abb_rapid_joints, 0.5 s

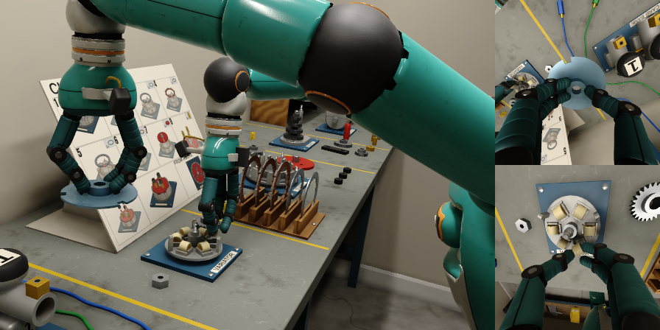R joints 131 18 -79 57 106 -86 160, 529 150 63, -6 13 -99, -5 -99 -13, 8, tips 0 -13 146, 12 14 147, -12 10 147. L joints 146 69 -110 59 -62 96 65, 618 350 182, 0 -1 -100, 65 76 -1, 19, tips 0 19 144, 12 -17 145, -12 -17 145. Torso joints 341. Base. Camera 277 854 406, 27 -91 -30, -95 -31 10
T_ROB_R: MoveAbsJ [131.3,17.9,-79.1,57.2,106.4,-86.3,160.1], vmax, fine, tool0;
T_ROB_R: g_MoveTo 7.5;
T_ROB_R: Set_thumb [0.0,-12.6,145.7];
T_ROB_R: Set_index [11.5,13.7,146.9];
T_ROB_R: Set_middle [-11.5,10.3,146.5];
T_ROB_L: MoveAbsJ [146.1,69.3,-110.3,59.0,-61.7,95.9,65.1], vmax, fine, tool0;
T_ROB_L: g_MoveTo 18.8;
T_ROB_L: Set_thumb [0.0,18.7,143.8];
T_ROB_L: Set_index [11.5,-17.4,144.9];
T_ROB_L: Set_middle [-11.5,-16.9,144.6];
Set_torso [341.5];
Set_base [0.0,0.0,0.0];

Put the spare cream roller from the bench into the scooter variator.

T_ROB_R: MoveAbsJ [128.0,22.1,-78.2,60.7,109.8,-81.4,158.1], vmax, fine, tool0;
T_ROB_R: g_MoveTo 4.8;
T_ROB_R: Set_thumb [0.0,-11.1,145.2];
T_ROB_R: Set_index [11.5,11.5,146.0];
T_ROB_R: Set_middle [-11.5,10.2,146.5];
T_ROB_L: MoveAbsJ [146.4,69.2,-110.2,58.9,-61.8,96.3,65.1], vmax, fine, tool0;
T_ROB_L: g_MoveTo 4.1;
T_ROB_L: Set_thumb [0.0,-11.7,128.2];
T_ROB_L: Set_index [11.5,9.4,131.9];
T_ROB_L: Set_middle [-11.5,8.6,131.9];
Set_torso [339.9];
Set_base [0.1,-0.1,0.0];
